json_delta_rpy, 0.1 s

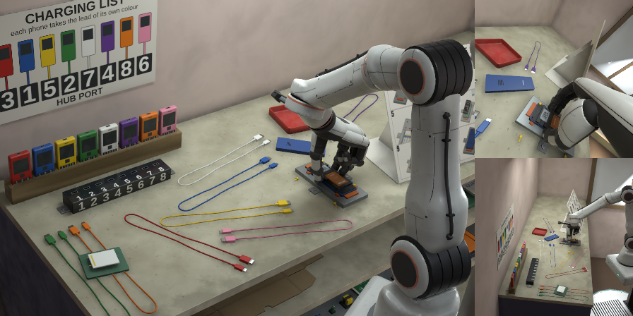R 413 -351 34, -1 -1 -100, -35 -94 1, 46, tips 21 31 177, 34 98 179, 9 99 178, -14 57 94, -30 55 85. Camera -144 1156 1139, 39 -72 -57, -85 -52 8

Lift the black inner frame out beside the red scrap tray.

{"arm": {"position": {"x": 0.1, "y": 0.1, "z": 0.0}, "grip": 0.22, "thumb": {"thumb_x": 1.0, "thumb_y": 2.9, "thumb_z": 0.0}, "index": {"index_x": 0.2, "index_y": -6.0, "index_z": -0.7}, "middle": {"middle_x": 0.3, "middle_y": -6.2, "middle_z": 0.0}}}
